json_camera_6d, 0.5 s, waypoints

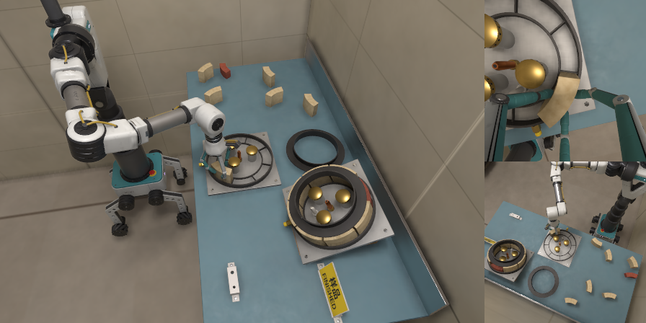R -87 41 1269, 5 62 78, -59 65 -47, 36, tips 0 -29 199, 20 10 198, -20 10 198. Base. Camera 1086, -4 -62 -78
{"arm": {"position": [-0.087, 0.041, 1.269], "rotation": [0.804, 0.440, -0.400, -0.592, 0.652, -0.474], "gripper": 0.036, "thumb": [0.000, -0.029, 0.199], "index": [0.020, 0.010, 0.198], "middle": [-0.020, 0.010, 0.198]}, "base": [0.000, 0.000, 0.000]}

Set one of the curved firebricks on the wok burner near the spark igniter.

{"arm": {"position": [-0.087, 0.041, 1.269], "rotation": [0.807, 0.442, -0.392, -0.589, 0.648, -0.482], "gripper": 0.049, "thumb": [0.000, -0.037, 0.199], "index": [0.027, 0.014, 0.199], "middle": [-0.027, 0.014, 0.198]}, "base": [0.000, 0.000, 0.000]}
